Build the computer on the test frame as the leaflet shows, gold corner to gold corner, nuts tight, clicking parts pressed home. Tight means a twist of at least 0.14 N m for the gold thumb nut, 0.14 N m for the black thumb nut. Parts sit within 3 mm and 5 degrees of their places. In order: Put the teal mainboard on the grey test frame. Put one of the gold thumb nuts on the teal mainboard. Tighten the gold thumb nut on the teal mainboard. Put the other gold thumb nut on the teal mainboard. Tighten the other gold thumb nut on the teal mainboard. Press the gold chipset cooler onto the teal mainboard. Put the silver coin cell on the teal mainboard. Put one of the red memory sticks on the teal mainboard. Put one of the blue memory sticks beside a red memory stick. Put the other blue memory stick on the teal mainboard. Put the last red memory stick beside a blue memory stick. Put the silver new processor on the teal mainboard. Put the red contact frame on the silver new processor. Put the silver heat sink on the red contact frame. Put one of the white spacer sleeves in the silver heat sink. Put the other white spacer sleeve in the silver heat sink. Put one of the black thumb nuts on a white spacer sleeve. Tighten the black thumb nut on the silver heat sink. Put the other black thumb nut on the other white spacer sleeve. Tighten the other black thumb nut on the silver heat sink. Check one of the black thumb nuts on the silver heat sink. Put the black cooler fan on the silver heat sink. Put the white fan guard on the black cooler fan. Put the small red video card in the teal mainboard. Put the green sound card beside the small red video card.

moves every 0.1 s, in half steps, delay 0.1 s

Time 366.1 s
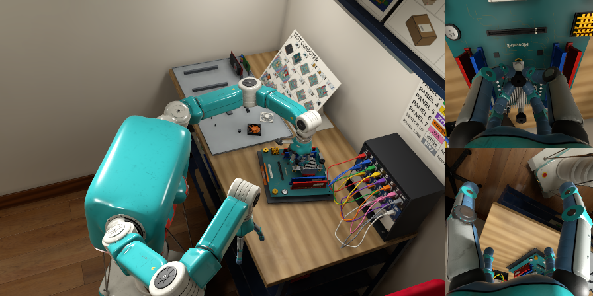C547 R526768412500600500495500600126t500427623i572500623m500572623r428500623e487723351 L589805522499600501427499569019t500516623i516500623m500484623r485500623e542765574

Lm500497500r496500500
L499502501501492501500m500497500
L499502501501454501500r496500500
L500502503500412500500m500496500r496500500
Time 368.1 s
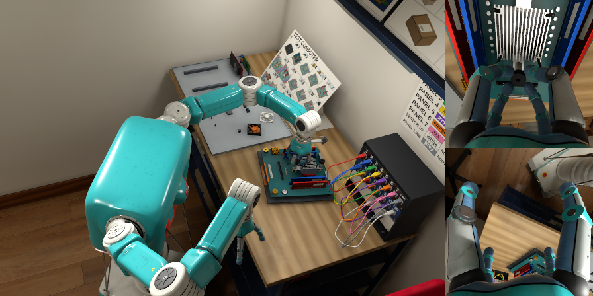C547 R526768412500600500495500600126t500427623i572500623m500572623r428500623e488723351 L589805522500600502587501451026t500519623i519500623m500480623r481500624e542763574

L499498501500390500500
L499496499501390499500
L497496500501390499500
L497496500501390499500
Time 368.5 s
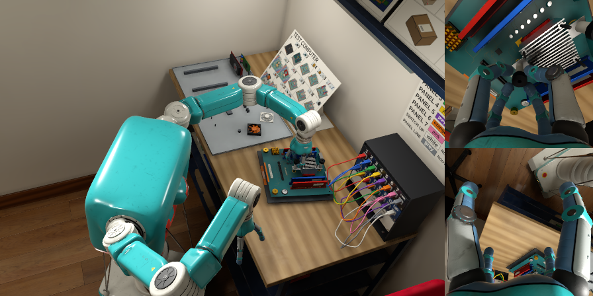C547 R526768412500600500495500600126t500427623i572500623m500572623r428500623e488723351 L589806522499600501594500533026t500519623i520500623m500480623r481500624e542763574

L500496500500390500500
L500496500500390500500e499492501
Re500498500 L500498503501390499500r498500500
L500498500501390501500t500496500i496500500m500505500r499500500
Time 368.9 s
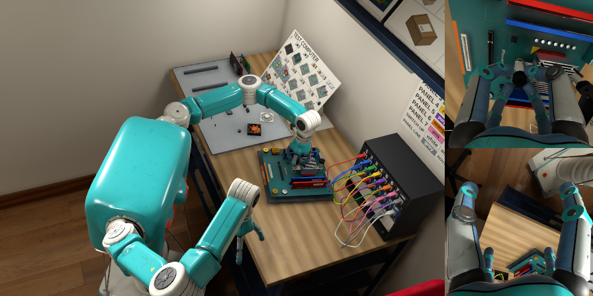C547 R526769412500600500495500600126t500427623i572500623m500572623r428500623e488724352 L589806522499600501539499592026t500519623i520500623m500480623r482500623e542762574

L499494501500390500500t500495500i495500500m500506500r501500500
L497500500500396500500t500495500i495500500m500506500r501500500
L499498501500436500500t500495500i495500500m500506499
L499496501500478500500t500500499i495500500m500501499
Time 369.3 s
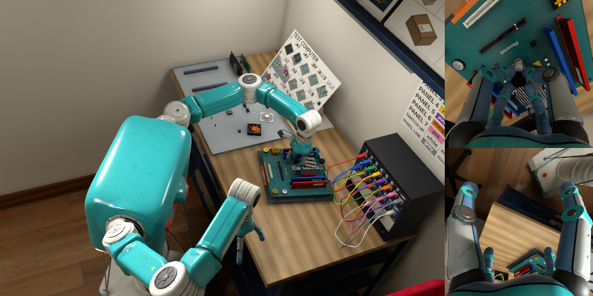C547 R527768412500600500495500600126t500427623i572500623m500572623r428500623e487723351 L589805522499600501464499593018t500515623i516500623m500484624r482500623e541760574

Lt500496498i494500497m500509496r506500498
Lt500489494i485500491m500519490r516500492
L500498500500508500500t500487493i482500489m500522488r518500490
L499496501500548500500t500486492i480500487m500523486r518500489
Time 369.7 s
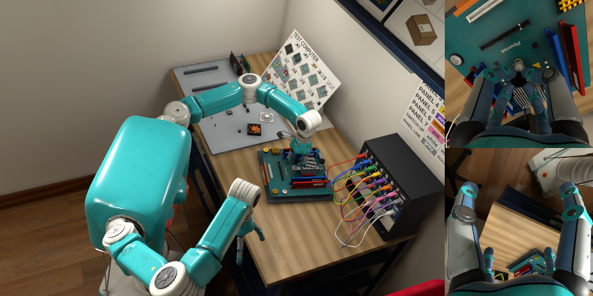C547 R527768412500600500495500600126t500427623i572500623m500572623r428500623e487723351 L589805522498600501461499592016t500514623i514500623m500485624r485500622e541760574

L499496501500588500500t500488494i483500490m500520489r515500493
L499496501500606500500
L497496500500610500500
L497496500499610499500
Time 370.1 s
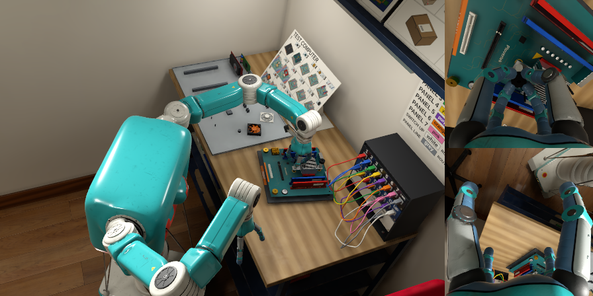C547 R527768412500600500495500600126t500427623i572500623m500572623r428500623e487723351 L589806522498600502525499597015t500514623i513500623m500485624r485500622e542761574

L497496500499610501500
L497496500499610501500
L497496500499612501500t500487493i483500490m500521488r517500491
L497496500500610500500t500485492i480500488m500523486r519500489
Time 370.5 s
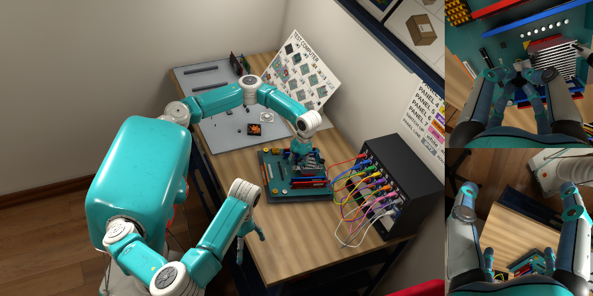C547 R527768412500600500495500600126t500427623i572500623m500572623r428500623e487723351 L589806522499600501589500546015t500514623i513500623m500485623r485500622e542762574

L497496500500610500500t500484490i478500486m500525484r521500487
L497496500499610501500t500483490i477500485m500526483r522500487
L497496500499610501500r522500487
L496496501500610500500
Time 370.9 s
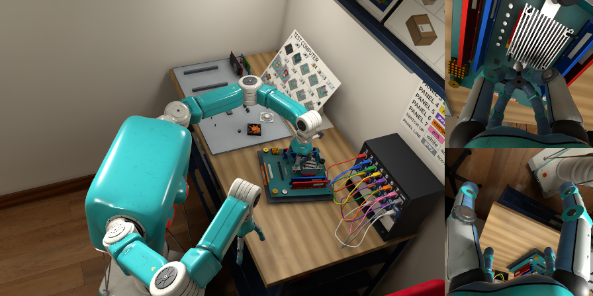C547 R527768412500600500495500600126t500427623i572500623m500572623r428500623e487723351 L590806522499600501594501465014t500513623i513500622m500486623r485500622e542762574

L496496501500612500500
L496496501499612501500
L496496501499610501500
L496496501499610501500
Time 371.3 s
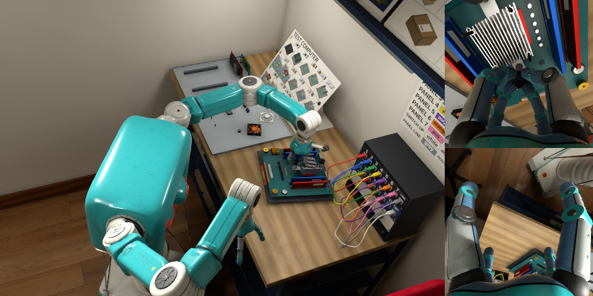C547 R527768412500600500495500600126t500427623i572500623m500572623r428500623e487723351 L590806521500600501536501407014t500514623i513500623m500486623r485500622e542763574

L496496501500610500500
L497496503500610500500
L497496503499610501500
L497496503499610501500
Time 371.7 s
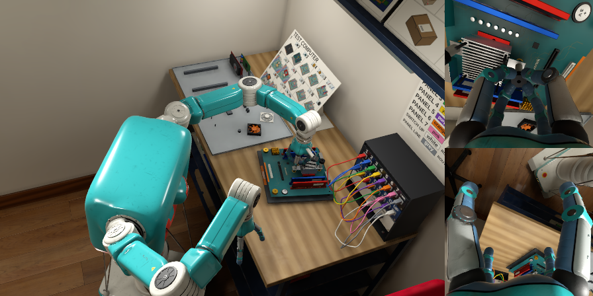C547 R527768412500600500495500600126t500427623i572500623m500572623r428500623e487723351 L590806521500600501454501411014t500513623i513500623m500486623r485500622e542764574

L497496503500610500500
L497496503500610500500
L497496503500610500500
L497496503499610501500
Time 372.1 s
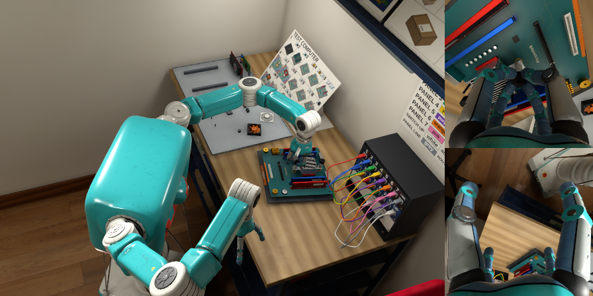C547 R527768412500600500495500600126t500427623i572500623m500572623r428500623e487723351 L589806521499600501403500474014t500513623i513500623m500486623r485500622e542764574

L497496503499610501500t500487493i482500489m500521488r516500491
L499496501500610500500t500496498i493500497m500508497r506500498
L499496501500604500500t500501500i501500500m500499500r499500500
L499496501500564500500t500502500i502500500m500498500r498500500
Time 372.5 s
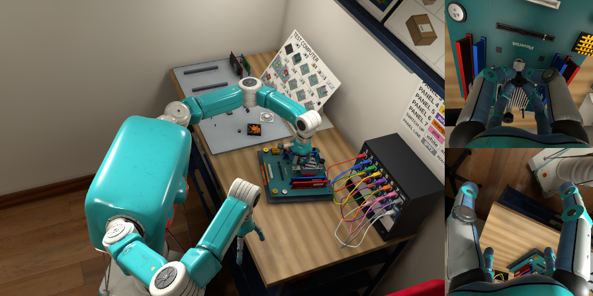C547 R526768412500600500495500600126t500427623i572500623m500572623r428500623e487723351 L589806521499600501416499554016t500514623i514500623m500485624r484500623e542765574

L499498501500522500500t500503500i503500500m500497500r497500500
Lt500503500r496500500
L500498500m500498499r496500500
Lm500498499r496500500
L501498501500492500500r496500500
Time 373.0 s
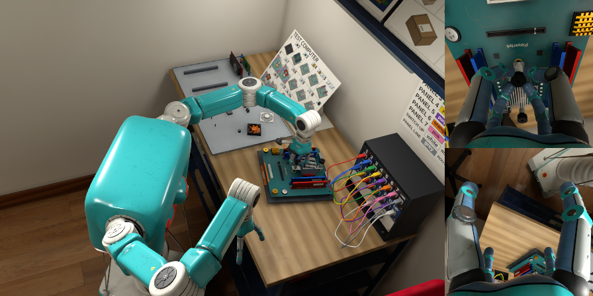C547 R526768412500600500495500600126t500427623i572500623m500572623r428500623e487723351 L589805522499600501428499569022t500518623i517500623m500483624r483500622e542764574

L500498503500452500500m500497500r495500500
L500500503500410500500r495500501
L500500503500392500500m500496501r498500501
L500498500500390500500m500499501r503500501
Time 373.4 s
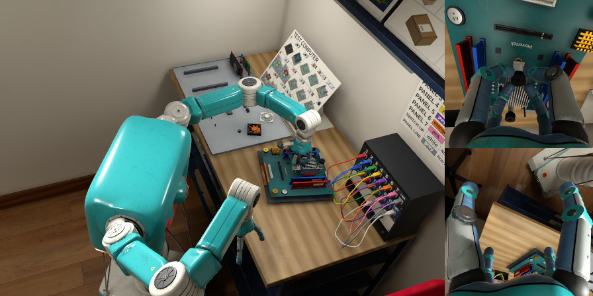C547 R526768412500600500495500600126t500427623i572500623m500572623r428500623e487723351 L589805522499600501409499541024t500518623i518500623m500481623r479500622e542764574

L499496499500390500500r504500500
L497496500500390500500t500501500i501500500r503500500
L497496500501390499500r501500500
L497498500503390500500r499500500
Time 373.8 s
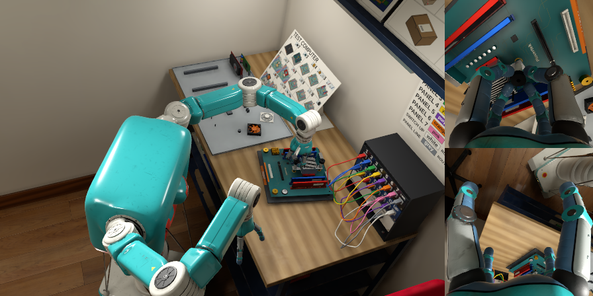C547 R527768412500600500495500600126t500427623i572500623m500572623r428500623e487723351 L589805522499600500409499459025t500518623i518500623m500480624r482500622e542764574

L497498500500390500500i501500500
L500500506501388499500m500499500e499490501
L501500504500388500500
L499496499500390500500i501500500
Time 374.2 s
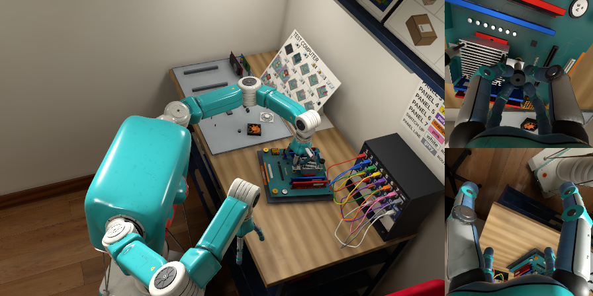C547 R527768412500600500495500600126t500427623i572500623m500572623r428500623e487722351 L589806522500600501470501405025t500519623i519500623m500480623r481500623e542763574

L497498500501390499500t500501500
L500496500501390499500r499500501
L497496500500390500500
L497496500500388500500
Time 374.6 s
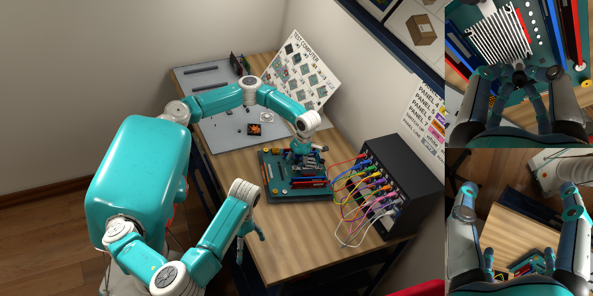C547 R527768412500600500495500600126t500427623i572500623m500572623r428500623e487722351 L590806522500600501551501414026t500520623i520500623m500480623r481500623e542763574

L497498503503390500500
L500500503501390499500
L499498499501390499500
L497496500500390500500
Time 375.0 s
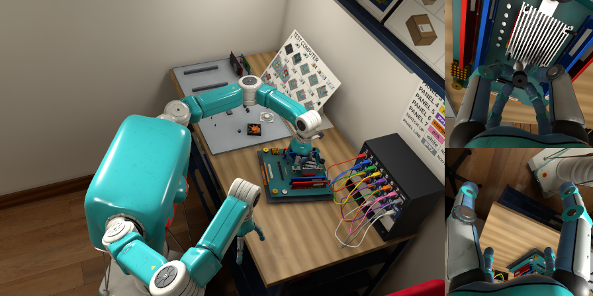C547 R527768412500600500495500600126t500427623i572500623m500572623r428500623e487722351 L590806522499600502598501481026t500520623i519500623m500480623r480500623e542763574

L497496500500390500500
L499496501501390499500
L499496499501390499500
L499498499500388500500
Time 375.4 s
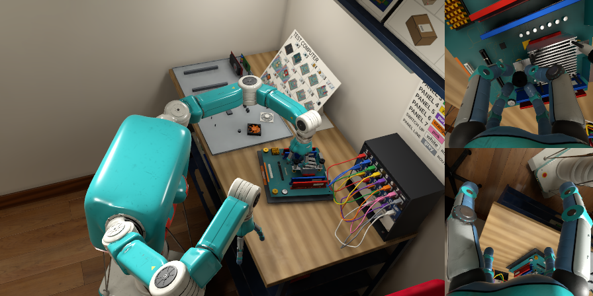C547 R527768412500600500495500600126t500427623i572500623m500572623r428500623e487722351 L589805522499600502580500560026t500520623i520500623m500480623r480500623e542762574

L501500504501388499500r499500500
L501502504501390501500t500496500i496500500m500505500r503500500
L499496501500390500500t500495500i495500500r505500500
L497496500501398499500t500495500i495500500m500506500r505500500e500490500
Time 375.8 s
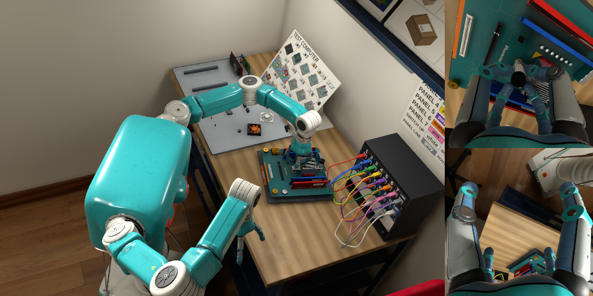C547 R527768412500600500495500600126t500427623i572500623m500572623r428500623e487722351 L590806522499600501508499600025t500519623i519500623m500481623r481500623e542762574

L497498500501436499500t500495500i495500500m500506500r503500500
L499498501500476500500t500499500i498500500m500503499r503500499
L499498501t500493496i489500494m500512493r513500494
Lt500486491i480500487m500522486r522500487
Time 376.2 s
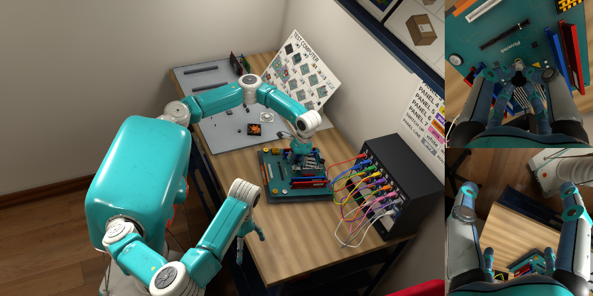C547 R527768412500600500495500600126t500427623i572500623m500572623r428500623e487723351 L589805522499600501460498592018t500515624i515500624m500484625r483500624e541761574

L499498501500508500500t500485491i479500486m500523485r523500486
L499496501500548500500i480500488m500522487
L499496501500590500500t500487493
L497496500499606501500
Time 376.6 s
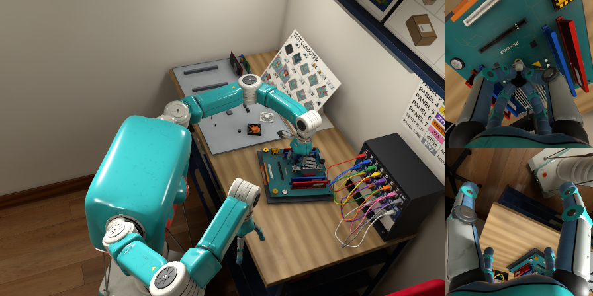C547 R527768412500600500495500600126t500427623i572500623m500572623r428500623e487723351 L589806522499600501474498597015t500514622i514500622m500485623r485500623e541761574

L497496500499610501500
L497496500499610501500
L497496500500610500500t500486492i479500487m500523486r523500486
L497496500500610500500t500485491i478500486m500524485r524500485
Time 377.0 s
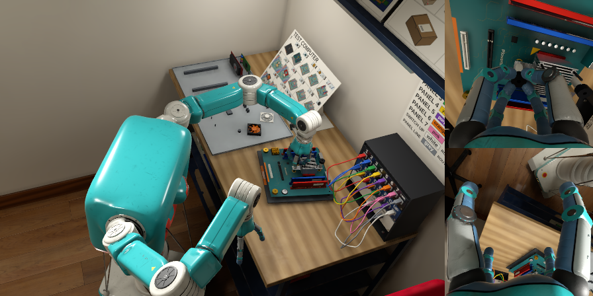C547 R527768412500600500495500600126t500427623i572500623m500572623r428500623e487723351 L589806522498600501553500584015t500514622i514500622m500485623r485500623e542762574

L497496500499612501500i477500485m500525484r525500484
L497496500499612501500
L497496500499610499500
L496496501499610499500
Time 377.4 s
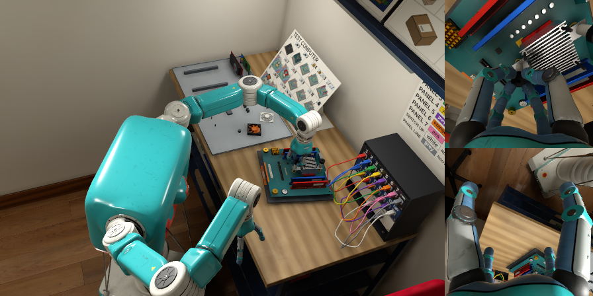C547 R527768412500600500495500600126t500427623i572500623m500572623r428500623e487723351 L590806522499600502599501516015t500514622i514500622m500486623r486500623e542763574

L496496501499610501500
L497496500500610503500
L496496501500610500500
L496496501499610499500
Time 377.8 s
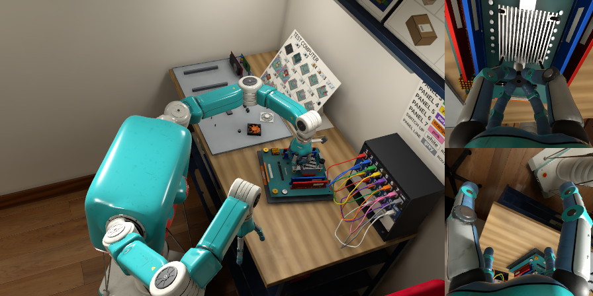C547 R527768412500600500495500600126t500427623i572500623m500572623r428500623e487723351 L590806522499600501578502438015t500514622i514500622m500486623r486500623e542763574

L497496503499610501500
L497496503499610501500
L497496503500610500500
L497496503500612500500
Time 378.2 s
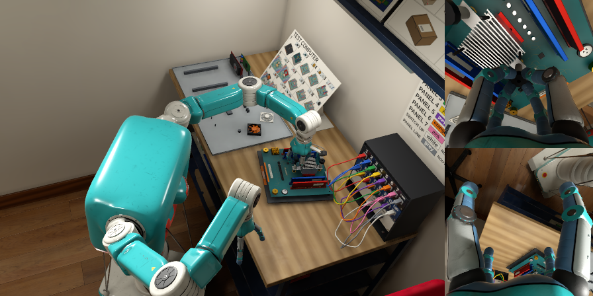C547 R527768412500600500495500600126t500427623i572500623m500572623r428500623e487723351 L590806521499600501506501400015t500514622i514500622m500486623r486500623e542764574

L497496503500610500500
L497496503499610501500
L497496503499610501500
L499496501500610500500
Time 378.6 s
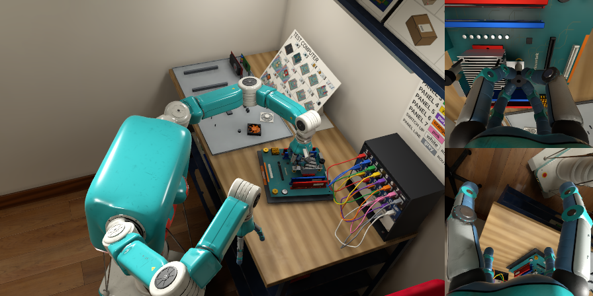C547 R527768412500600500495500600126t500427623i572500623m500572623r428500623e487723351 L589806521500600500429500429015t500514622i514500622m500486623r486500623e542764574

L499496501500610500500
L499496501499610501500t500487492i480500488m500521487r521500487
L499496501499610501500t500490494i485500491m500516491r516500491
L499496501500610500500t500496499i494500498m500506498r506500498
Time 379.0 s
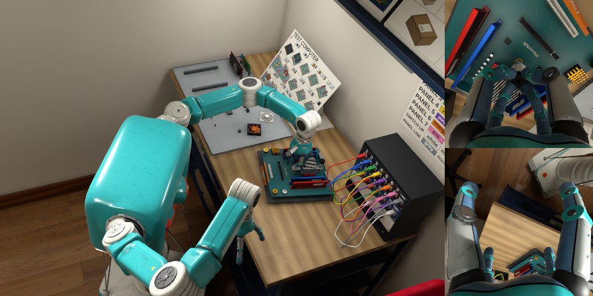C547 R527768412500600500495500600126t500427623i572500623m500572623r428500623e487723351 L589806521499600500400499506015t500514622i514500622m500486623r486500623e542765574

L499496501500602500500t500501500i501500500m500499500r499500500
L499496501500564500500t500502500i502500500m500498500r498500500
L499498501500524500500t500503499i503500499m500497499r497500499
Lt500503500
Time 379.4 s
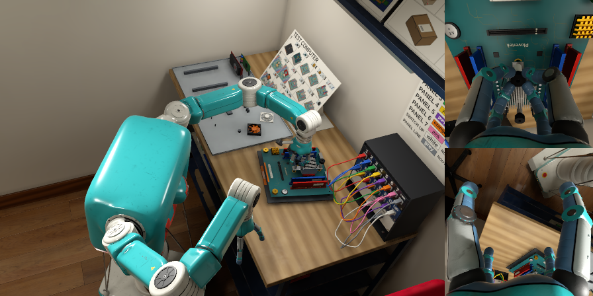C547 R526768412500600500495500600126t500427623i572500623m500572623r428500623e487723351 L589805522499600501427498568019t500515622i516500623m500483624r485500623e542765574

Lr497500500
L500498500500492500500r496500500
L500498500500452500500
L501500501500410500500r496500501
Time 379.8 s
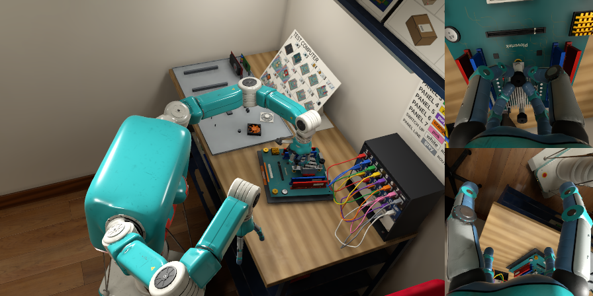C547 R526768412500600500495500600126t500427623i572500623m500572623r428500623e487723351 L589805522499600501427499568022t500518622i518500622m500483622r484500622e542765574

L501500504500390500500m500497501
L499498501500388500500r501500500
L497496500501390499500m500500501
L497498500501390499500m500499500r501500500
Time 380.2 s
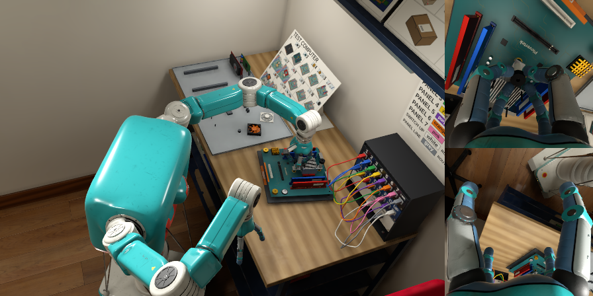C547 R527768412500600500495500600126t500427623i572500623m500572623r428500623e487723351 L589806522499600501400499499024t500518622i518500622m500481623r480500623e542765574

L499498499500390500500t500501500i501500501
L500496500500390500500r499500500e499494501
L497496500501390499500
L499500507501388499500
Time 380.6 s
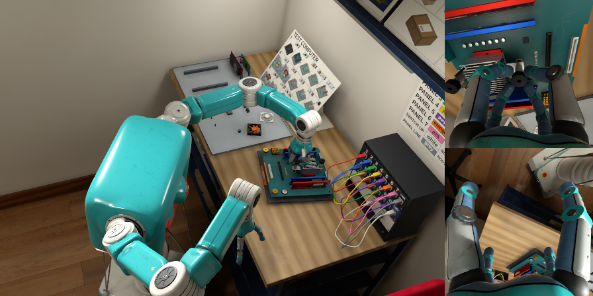C547 R527768412500600500495500600126t500427623i572500623m500572623r428500623e487723351 L589805521499600500433500426024t500519622i518500622m500481622r481500623e542764574

L501502504500388500500
L499498499500390500500
L497496497501390499500
L497496500501390499500
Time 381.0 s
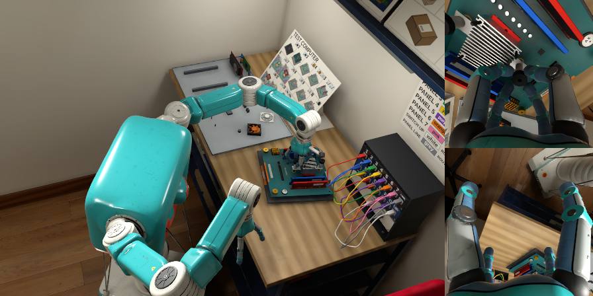C547 R527768412500600500495500600126t500427623i572500623m500572623r428500623e487723351 L589806522500600501512501401025t500519622i519500623m500480623r480500623e542764574

L499496501500390500500
L499496501500390500500
L497498503503390500500
L499500501501390499500t500501501i503500501
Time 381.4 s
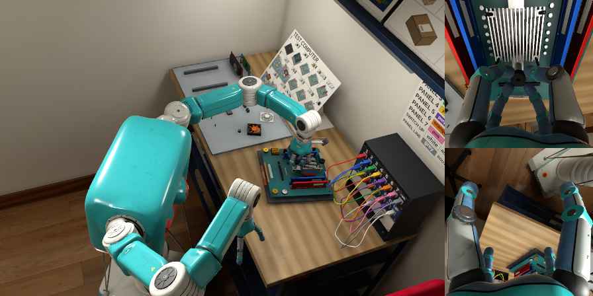C547 R526768412500600500495500600126t500427623i572500623m500572623r428500623e487723351 L589805521499600501582501442025t500519622i517500622m500480623r480500623e542763574

L499498499501388499500
L497496500500390500500i501500500
L499496501500390500500
L500496500501390499500e497494503
